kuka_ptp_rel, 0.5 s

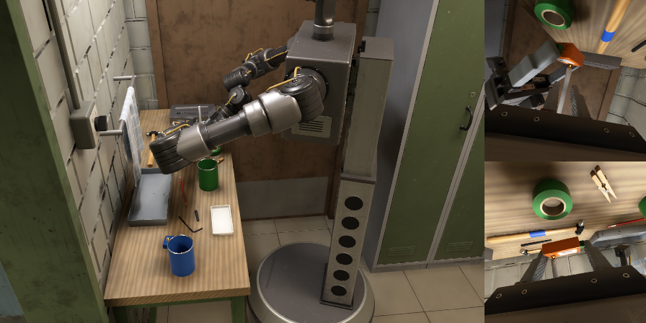R joints 55 29 -80 125 -54 -67 118, 481 -59 85, 64 36 -68, -49 87 0, 69. L joints 69 27 -103 95 -4 15 63, 496 -66 134, -1 -96 -29, 100 -1 0, 22. Torso joints 757. Base. Camera -58 1333 971, 22 -80 -56, -97 -26 -1

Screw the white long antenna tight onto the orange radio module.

R: PTP_REL {A1 -0.05, A2 0.11, A3 0.02, A4 0.04, A5 0.21, A6 0.03, A7 -0.21}
R: GRIP(59.0)
L: PTP_REL {A1 6.42, A2 -1.59, A3 -2.67, A4 2.90, A5 -5.65, A6 -5.78, A7 4.66}
L: GRIP(19.3)
